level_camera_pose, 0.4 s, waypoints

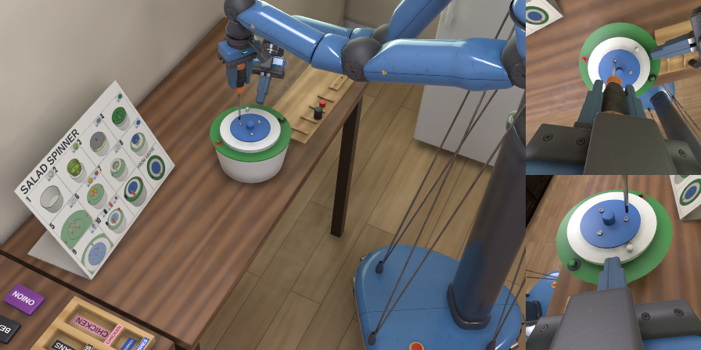R -3 1311 1478, -22 56 -80, -97 -1 26, 0. L -58 1170 1391, -3 100 2, 84 2 54, 30. Base. Camera 1458, 0 74 67, 100 0 0
R499828619478556420403499526000 L485792598497600502584502554030 B500500500

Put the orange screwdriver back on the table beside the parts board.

R501807614464540416407477528040 L491788595483597517560496580000
